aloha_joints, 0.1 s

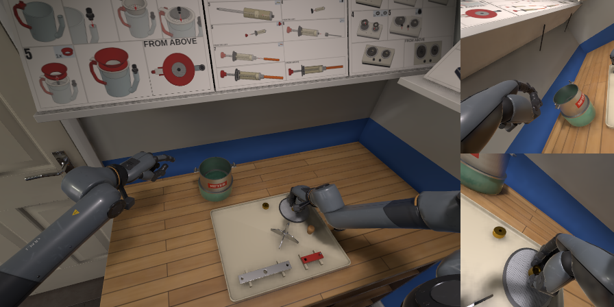R joints 31 78 -83 88 1 -18 105, 537 -438 25, 0 1 -100, 99 -17 0, 13, tips 16 31 123, 25 61 125, 6 59 124, -13 40 61. L joints 34 42 -44 104 44 -34 10, 655 29 248, 31 -30 -90, -63 65 -43, 0, tips 35 -77 94, 29 -110 121, 6 -40 65, -13 -37 60. Torso joints 838. Base. Camera 148 -28 742, 71 -25 -66, -33 -94 0
[0.593, 0.725, -0.763, 1.809, 0.762, -0.597, 0.176, 0.00, 0.035, -0.077, 0.094, 0.029, -0.110, 0.121, 0.006, -0.040, 0.065, -0.013, -0.037, 0.060, 0.547, 1.362, -1.450, 1.529, 0.010, -0.322, 1.830, 0.13, 0.016, 0.031, 0.123, 0.025, 0.061, 0.125, 0.006, 0.059, 0.124, -0.013, 0.040, 0.061, 0.838, 0.000, 0.000, 0.000]

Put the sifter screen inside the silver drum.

[0.593, 0.725, -0.762, 1.809, 0.763, -0.597, 0.176, 0.00, 0.035, -0.077, 0.094, 0.030, -0.110, 0.121, 0.006, -0.040, 0.065, -0.013, -0.037, 0.060, 0.547, 1.365, -1.452, 1.532, 0.010, -0.322, 1.830, 0.00, 0.019, 0.052, 0.116, 0.024, 0.049, 0.121, 0.006, 0.051, 0.121, -0.013, 0.040, 0.058, 0.838, 0.000, 0.000, 0.000]
